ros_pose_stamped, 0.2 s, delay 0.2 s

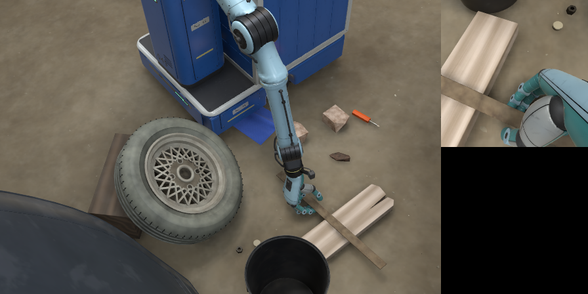R 237 734 33, -56 37 -74, 81 7 -58, 28, tips 18 33 148, 28 78 149, 8 79 149, -12 48 79, -26 46 71. Camera 950 1369 1696, -29 -51 -81, -80 59 -9
pose: {position: {x: 0.2366, y: 0.7335, z: 0.0334}, orientation: {x: -0.677, y: -0.642, z: 0.083, w: 0.352}}
gripper: {position: 0.0276}
thumb: {thumb_x: 0.0181, thumb_y: 0.0331, thumb_z: 0.1482}
index: {index_x: 0.0281, index_y: 0.0783, index_z: 0.1494}
middle: {middle_x: 0.0077, middle_y: 0.0788, middle_z: 0.1488}
ring: {ring_x: -0.0118, ring_y: 0.0481, ring_z: 0.0785}
little: {little_x: -0.0256, little_y: 0.0463, little_z: 0.0710}

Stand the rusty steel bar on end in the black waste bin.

pose: {position: {x: 0.2365, y: 0.7342, z: 0.0342}, orientation: {x: -0.676, y: -0.642, z: 0.083, w: 0.352}}
gripper: {position: 0.0168}
thumb: {thumb_x: 0.0182, thumb_y: 0.0414, thumb_z: 0.1482}
index: {index_x: 0.0280, index_y: 0.0773, index_z: 0.1494}
middle: {middle_x: 0.0077, middle_y: 0.0721, middle_z: 0.1498}
ring: {ring_x: -0.0120, ring_y: 0.0484, ring_z: 0.0786}
little: {little_x: -0.0254, little_y: 0.0464, little_z: 0.0710}
